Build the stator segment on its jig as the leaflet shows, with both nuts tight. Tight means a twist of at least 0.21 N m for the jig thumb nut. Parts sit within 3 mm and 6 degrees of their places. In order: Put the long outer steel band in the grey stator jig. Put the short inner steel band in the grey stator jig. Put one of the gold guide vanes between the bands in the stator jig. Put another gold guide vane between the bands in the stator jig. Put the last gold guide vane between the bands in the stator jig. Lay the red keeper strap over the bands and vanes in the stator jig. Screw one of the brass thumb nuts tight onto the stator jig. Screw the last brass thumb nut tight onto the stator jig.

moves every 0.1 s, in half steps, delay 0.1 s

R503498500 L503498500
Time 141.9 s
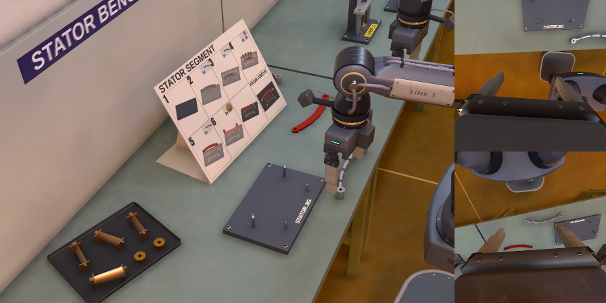C539 R594686543500600500445500417110e664641577 L548691464500600500555500583110e625642449

B502503501
B506512504
B511523507
B515534510
B520544513
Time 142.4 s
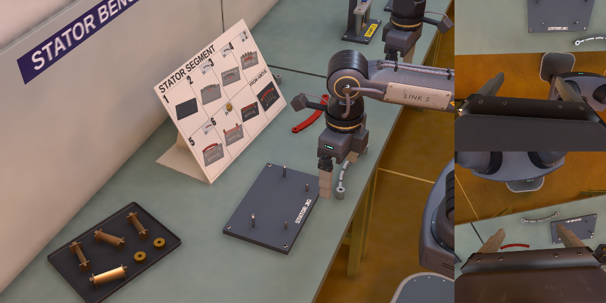C539 R588685538500600500446500416110e658641574 L543691458500600500554500584110e621642446

B524551516
B525555517
B527559518
B526557517
R503500500 B524553517
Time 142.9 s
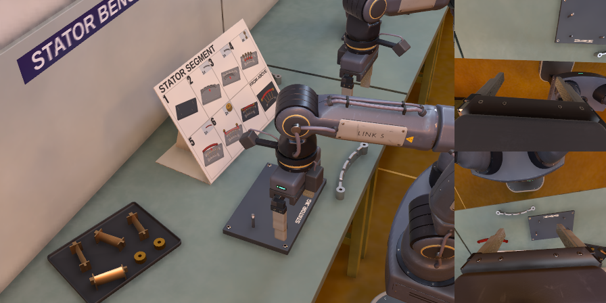C539 R556686513500600500452500412110e622641553 L517691430500600500548500588110e594642423

B522549515
B519541512
B515531510
B510521507
hold
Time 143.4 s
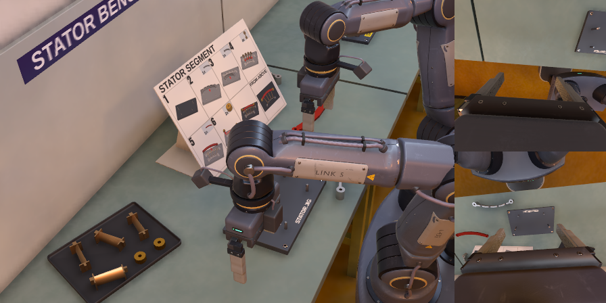C539 R537686497500600500456500410110e602641540 L502691412500600500544500590110e580642408

hold
hold
hold
hold
hold
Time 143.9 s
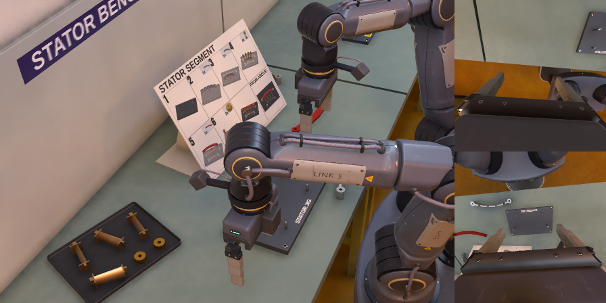C539 R537686497500600500456500410110e602641539 L502691412500600500544500590110e579642408

hold
R511512512500490500460
R517526524500478500460
R527546542500462500460
R537560555500452500460
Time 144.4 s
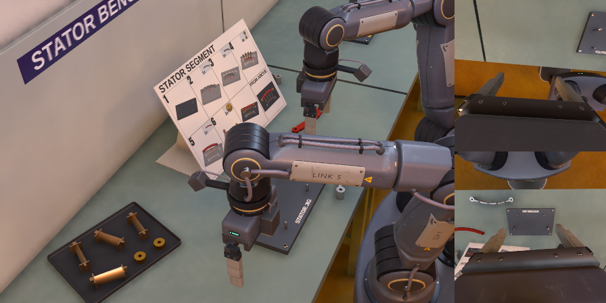C539 R540692502500600500471500404092e606640543 L502691412500600500544500590110e579642408

R543566560500446500460
R543566560500444500460
R541568561500442500471
R541568561500444500500
R543570563500442500500
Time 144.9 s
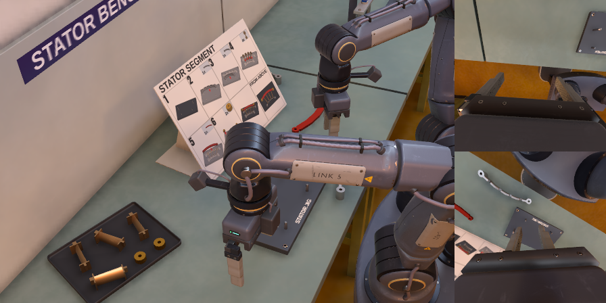C539 R551711518500600500523500403034e621641551 L502691412500600500544500590110e579642408

R540568560500444500500
R540568560500444500500
R540570560500442500500
R538572556501442502500
R536576550501442502500
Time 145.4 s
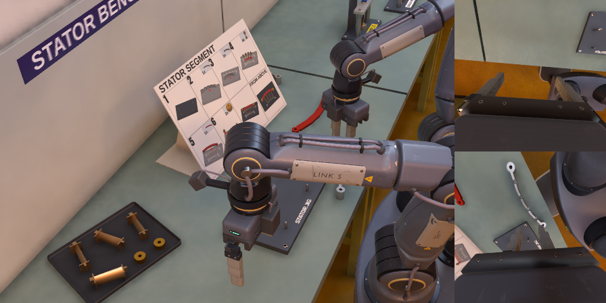C539 R561730535500600500570500428034e632642552 L502691412500600500544500590110e579642408

R527574537500448500500
R519572526500456500500
R509556513500474500500
R503536505501488502500
R501516502
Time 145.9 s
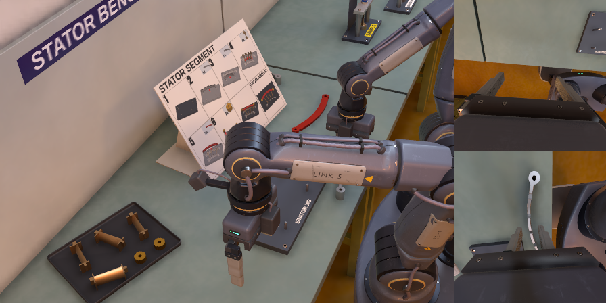C539 R565747541500600500589500454034e627642553 L502691412500600500544500590110e579642408

R502504499
hold
hold
R500516500
R499534498499502498500
R500544500
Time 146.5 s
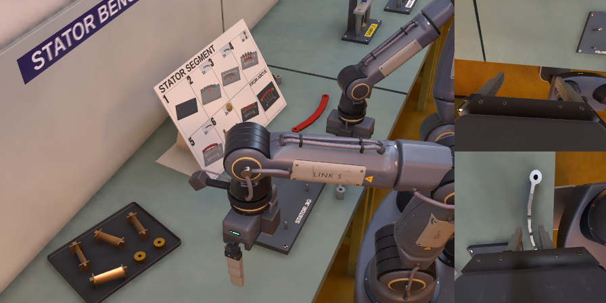C539 R565750541500600500589500454034e623642554 L502691412500600500544500590110e579642408

R500542500
R502534499
R502524499
R503512500
hold
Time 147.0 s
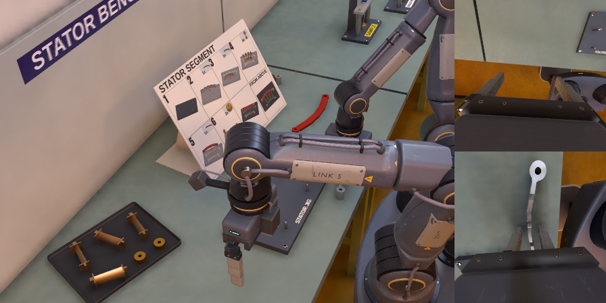C539 R565759540500600499589499454034e616643555 L502691412500600500544500590110e579642408

hold
R502498499501500502466
hold
hold
R501500502
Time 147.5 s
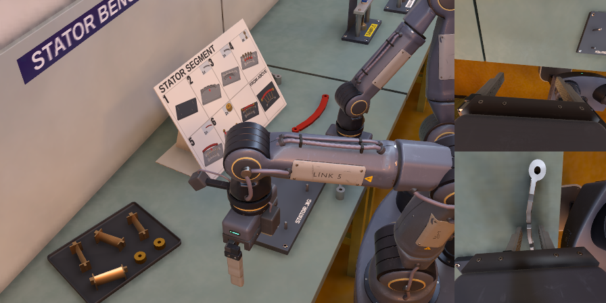C539 R565759540500600500589500454034e616643555 L502691412500600500544500590110e579642408

hold
hold
hold
hold
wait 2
R502478499
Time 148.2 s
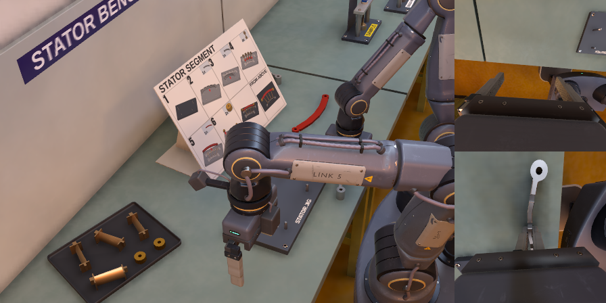C539 R565759541500600500589500454009e615643555 L502691412500600500544500590110e579642408

R500454500
R492426496
R480412490
R452418478501498502500
R427442466
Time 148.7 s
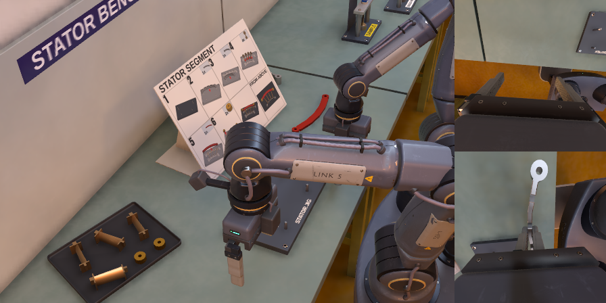C539 R560742538499600500589501454009e625642553 L502691412500600500544500590110e579642408

R409466459501500502500
R405480457502500503500
R404490455
R404494455501498504500
R404498455
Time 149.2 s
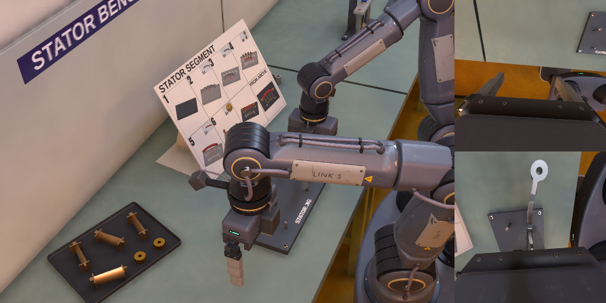C539 R537737527498600502589503454009e606643552 L502691412500600500544500590110e579642408

R408498457501500504500
R411500458501500504500
R419502462
R435512470
R456522483501500504500
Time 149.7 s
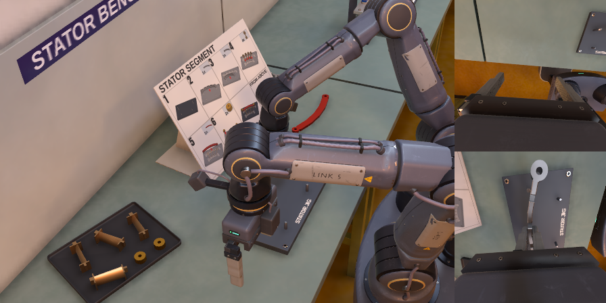C539 R513738516496600503589505455009e583649546 L502691412500600500544500590110e579642408

R479524491
R496520498
R504510502
R502502503
hold
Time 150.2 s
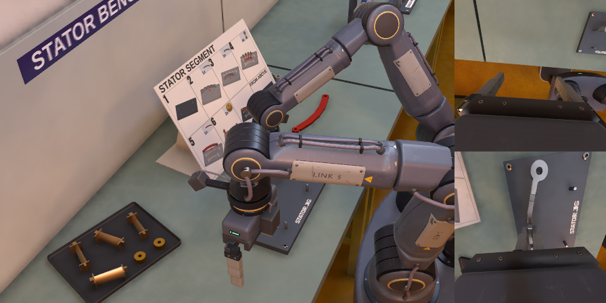C539 R508744514494600503589507455009e576652543 L502691412500600500544500590110e579642408

R503496500
hold
hold
hold
R506494501
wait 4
R502498499499498498500
R502498499500498497500
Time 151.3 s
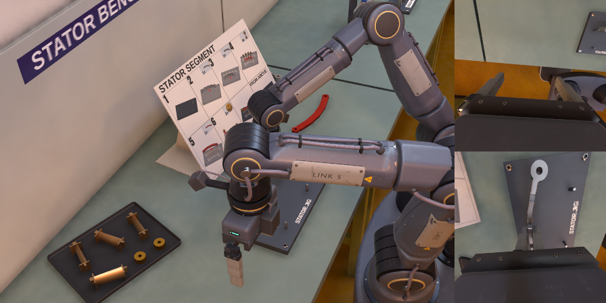C539 R508743514494600503589506455009e576652543 L502691412500600500544500590110e579642408

R503500500
hold
R503500500
R501500502
R503500500
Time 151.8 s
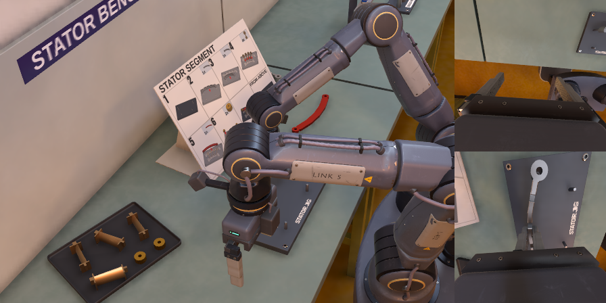C539 R508744514495600503590506456009e575653543 L502691412500600500544500590110e579642408

R503502500
R503504500
R506506501
R503496500500500500500
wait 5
R504492499502500499500
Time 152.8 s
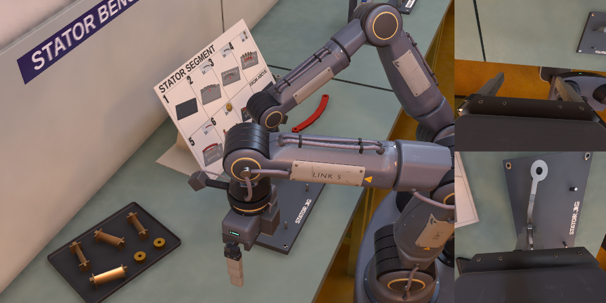C539 R508745514495600503590506456009e575653543 L502691412500600500544500590110e579642408

R504486499
R503484500
R503484500
hold
hold
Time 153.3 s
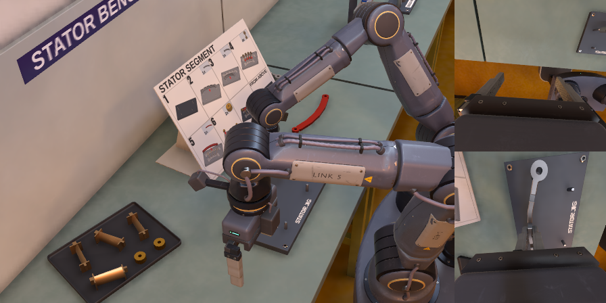C539 R509742514495600503590506456009e576652543 L502691412500600500544500590110e579642408

hold
hold
hold
R502498503
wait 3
R503498500
R501502502500502503500
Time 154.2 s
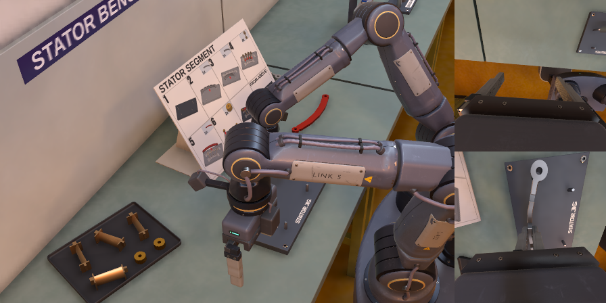C539 R508742514496600503590505456009e576652543 L502691412500600500544500590110e579642408

R501504502
hold
R503498500
R503498500
R503500500
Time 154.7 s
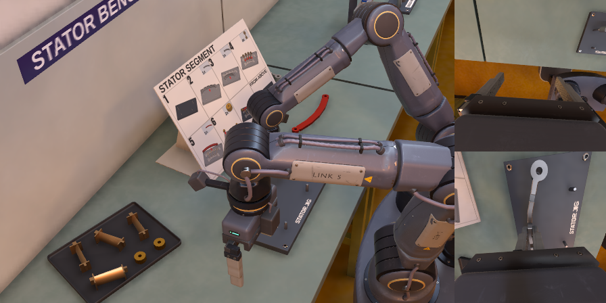C539 R508744514494600503589506455009e576652543 L502691412500600500544500590110e579642408

hold
R503500500
hold
R503500500
R503500500
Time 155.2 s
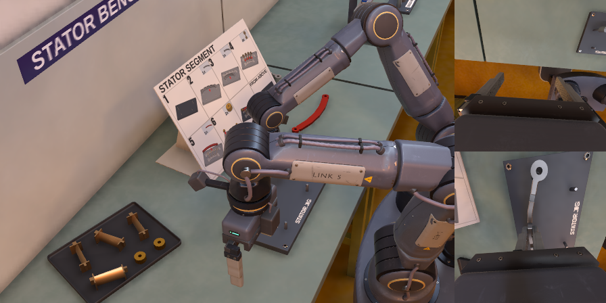C539 R508745514494600503589507455009e575652543 L502691412500600500544500590110e579642408

R504502499
R504502499
R504502499
R504502499
R504504499
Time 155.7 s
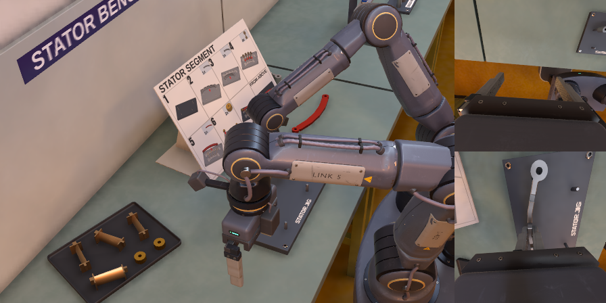C539 R508746514494600503589507456009e575653543 L502691412500600500544500590110e579642408

R504504499497500495500
R503504500495500493500
R503508500495500493500
R503508500497500492500
R503508500
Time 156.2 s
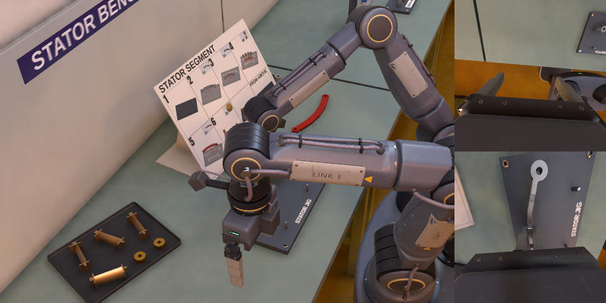C539 R508749514500600501590501456009e572655544 L502691412500600500544500590110e579642408

R503508500
R503508500
R503506500
R503508500
R503508500
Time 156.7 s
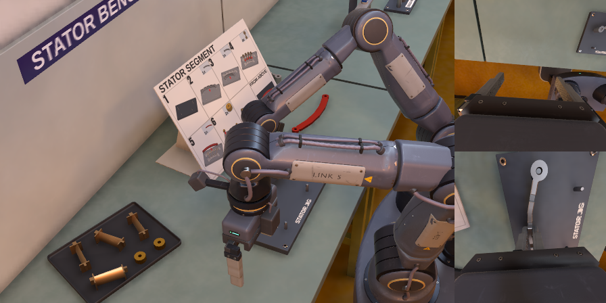C539 R508752514500600501590500456009e570656544 L502691412500600500544500590110e579642408

R503508500
R503506500
R503506500
R503506500
R503504500
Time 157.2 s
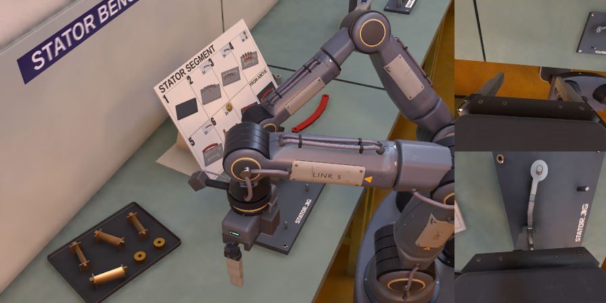C539 R508755514500600501590500456009e569657544 L502691412500600500544500590110e579642408

R503500500
R503498500
hold
hold
R503500500500500500515
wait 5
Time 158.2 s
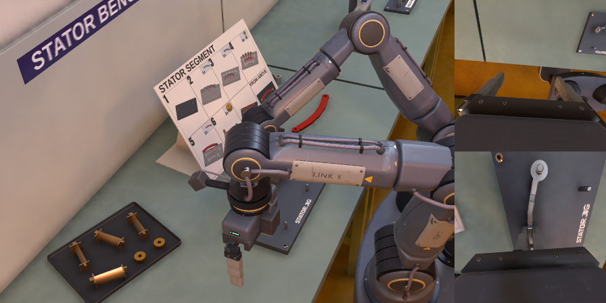C539 R508755514500600500590500456011e569657544 L502691412500600500544500590110e579642408

hold
hold
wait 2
R501476502
R502452503498502501510
R508426511497508502500
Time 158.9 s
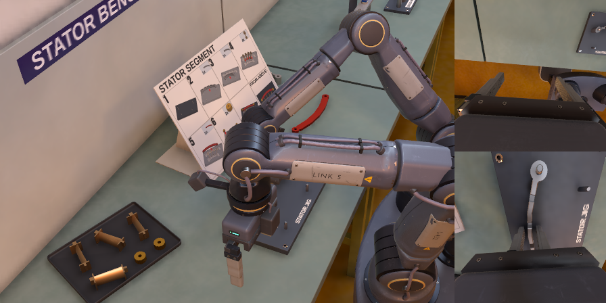C539 R508752514500600500590500455024e571656544 L502691412500600500544500590110e579642408

R514414527497514502500
R527432555495522503500
R538460581492528506500
R544482596492528506500
R543494597492528506500
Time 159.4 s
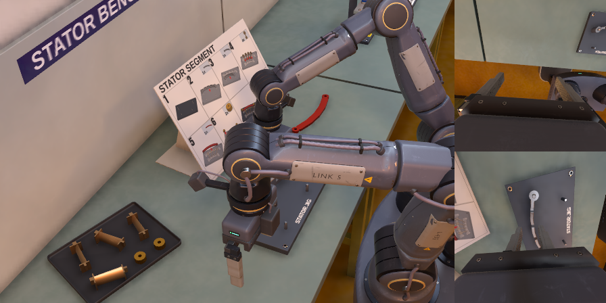C539 R514736528496600495580501440034e588648553 L502691412500600500544500590110e579642408

R541498599492528506500
R539498600495528506500
R538498601495530506500
R537500604495530506500
R537500604494528509500
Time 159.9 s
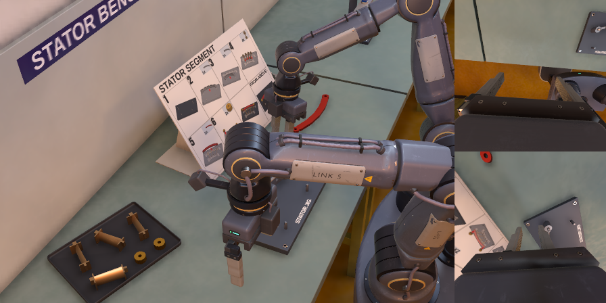C539 R524736555488599491561500420034e604646560 L502691412500600500544500590110e579642408

R534498603496528508500
R530498604496528508500
R527498603496528508500
R528498605497530510500
R524498606497530510500
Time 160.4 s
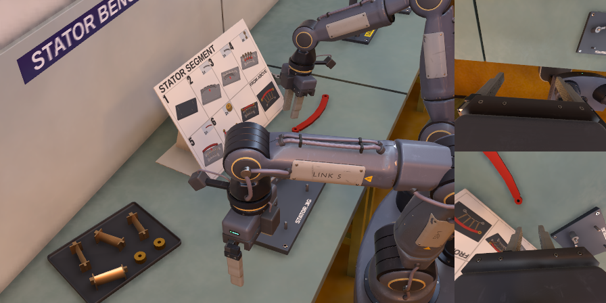C539 R532736584478597491537500407034e611647564 L502691412500600500544500590110e579642408

R521498605499528508500
R518500608500528510500
R512498607500528510500
R507498610500530510500
R500498610500528510500
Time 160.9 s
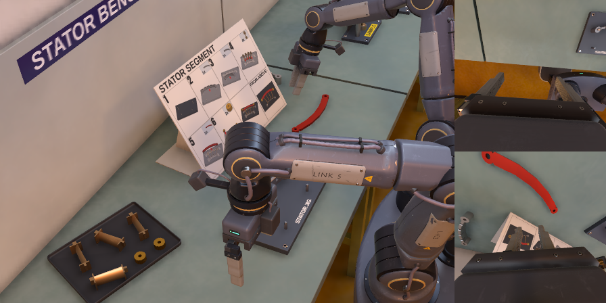C539 R535736613468595496511500401034e610651570 L502691412500600500544500590110e579642408

R495498610500528510500
R487498610501530509500
R477498605503528510500
R464498604503530510500
R453498600503530510500
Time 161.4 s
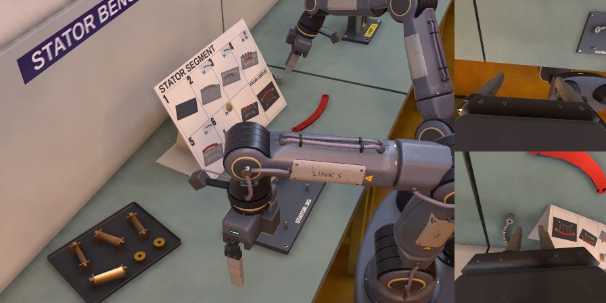C539 R531736643460591506485499401034e600662582 L502691413500600500544500590110e579642408

R441500589504528509500
R429506580505528511500
R433526558504526509500
R446542538503524508500
R467544519503516505500
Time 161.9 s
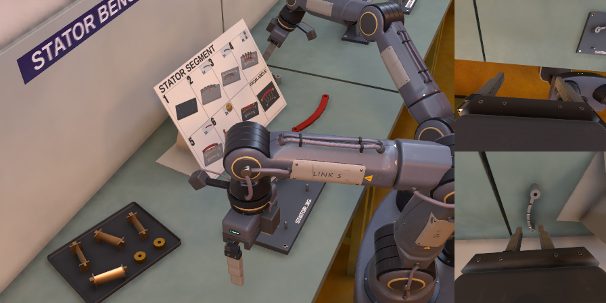C539 R516739663456588517462499407034e588676589 L502691413500600500544500590110e579642408

R487534507
R499518498501502502500
R500506497501502502500
hold
hold
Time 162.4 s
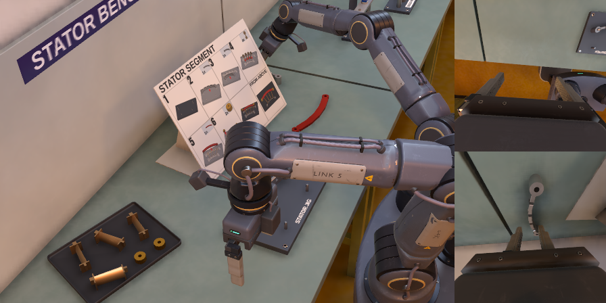C539 R512747665455587522455500411034e584681591 L502691413500600500544500590110e579642408

hold
hold
hold
R500496497
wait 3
R499516498
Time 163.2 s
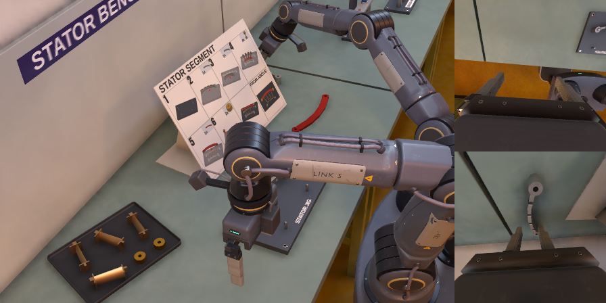C539 R511746665455587522455500411034e584681590 L502691413500600500544500590110e579642408

R496534498
R499544498
R502540499
R502532499
R500522497
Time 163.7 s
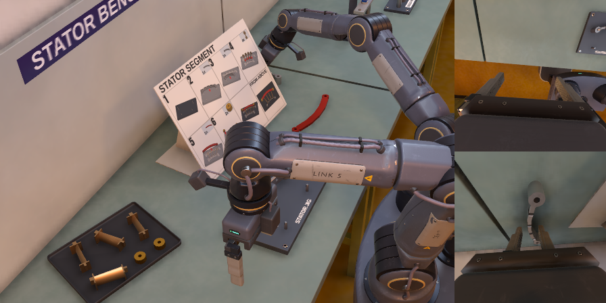C539 R511756665455587522455500411034e583684592 L502691413500600500544500590110e579642408

R502510499
R502502499
hold
R500496497500498500466
hold
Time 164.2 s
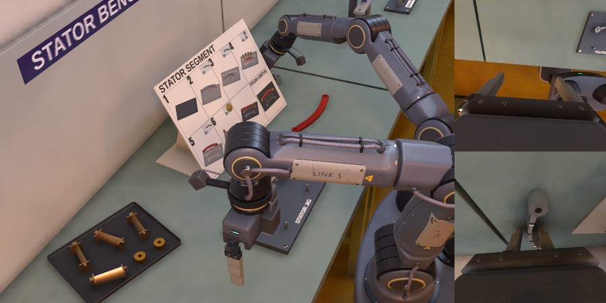C539 R511758665455587522455500411034e583685592 L502691413500600500544500590110e579642408

hold
hold
hold
R502498499
hold
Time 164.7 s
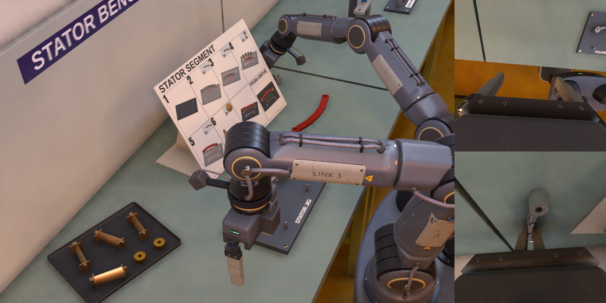C539 R511758665455587522456500410009e583685592 L502691413500600500544500590110e579642408

hold
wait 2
R502478499
R503452498
R511420495
R524404485
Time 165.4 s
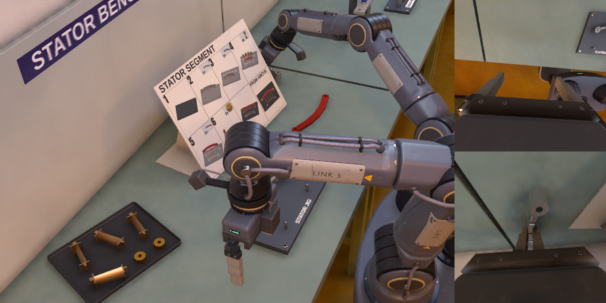C539 R512750665455587522456500410009e584681591 L502691413500600500544500590110e579642408

R550418470
R571440454
R583464441
R582480432
R576490424
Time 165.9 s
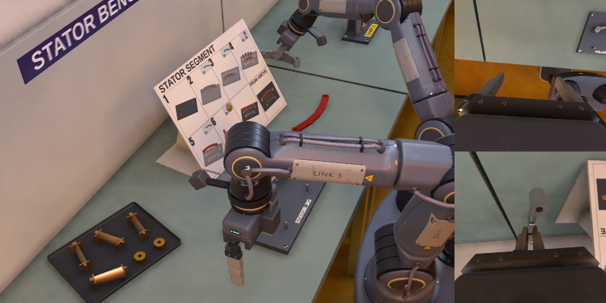C539 R530736652455586522456500410009e601660580 L502691413500600500544500590110e579642408

R571496420
R565496412
R556496406
R547498400
R538498399
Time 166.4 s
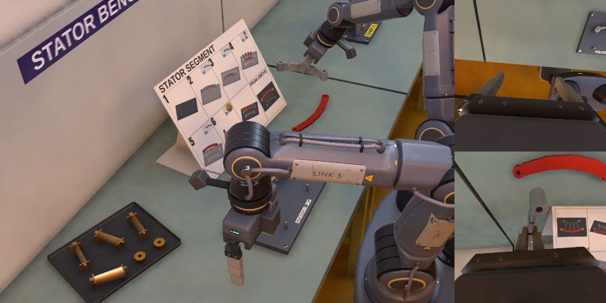C539 R546736628455586522456500410009e619647565 L502691413500600500544500590110e579642408

R527496397500496500500
R520496394500490500500
R511498389498476501500
R504496389498464501500
R496496385500456500500
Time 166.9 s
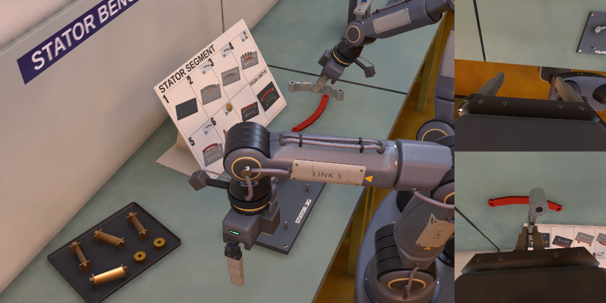C539 R551736603452586516467500406009e630643554 L502691412500600500544500590110e579642408

R492496385500456500500
R486498387499456498500
R483498390499456498500
R478496390498456501500
R474496388498456501500
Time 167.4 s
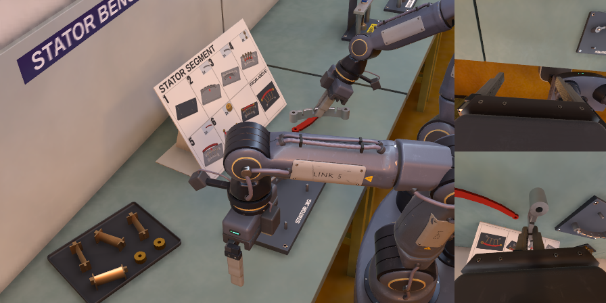C539 R547736569450587494512500401009e638643549 L502691412500600500544500590110e579642408

R471496390500458500500
R470496393500458500500
R468496393498456501500
R465498392498456501500
R463498394498456501500
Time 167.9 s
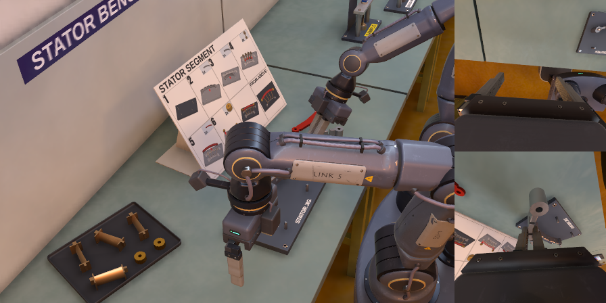C539 R539736540457587476549500413009e631643553 L502691412500600500544500590110e579642408

R462496395498456501500
R460496399498458501500
R459498401498458501500
R461508407500460500500
R465520417500462500500
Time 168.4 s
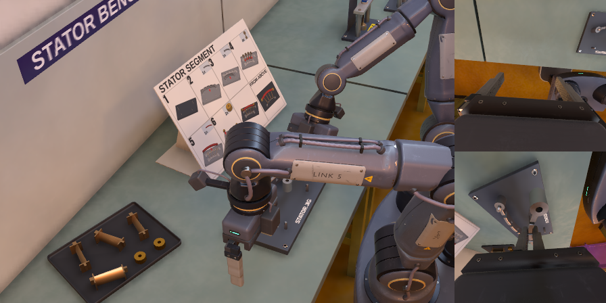C539 R529737513470587461580500440009e609644557 L502691412500600500544500590110e579642408

R475534441498468501500
R487542468498476501500
R495536486498486501500
R499526496e474508499
R503512500
